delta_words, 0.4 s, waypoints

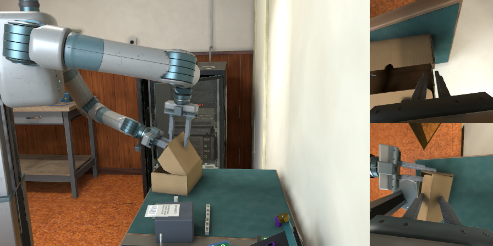R -37 395 1373, -11 99 4, 95 12 -30, 52. L -29 456 1449, 88 38 -27, 29 1 96, 24. Base. Camera 1418, -1 22 97, 100 3 0

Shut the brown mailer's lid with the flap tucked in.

R right 2 down 1 near 1 tipaway 0 close 1 L left 11 down 1 away 4 B500500500
